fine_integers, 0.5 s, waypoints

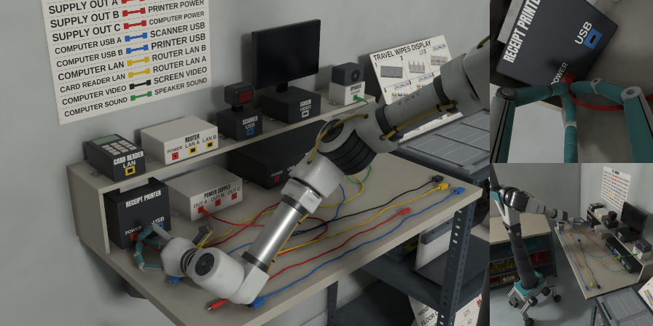R 768 -120 879, 86 -45 -24, -22 11 -97, 2, tips 0 -10 201, 7 1 198, -5 2 199. Base. Camera 107 860 1621, 35 -84 -42, -93 -38 -1
76809,-11965,87944,-10791,17681,-13878,184,0,-1020,20086,669,98,19770,-469,173,19872,0,0,0

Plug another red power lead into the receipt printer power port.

77833,-12933,87773,-10785,17773,-13880,0,0,175,19627,-544,233,19702,81,101,19483,7,-14,-3
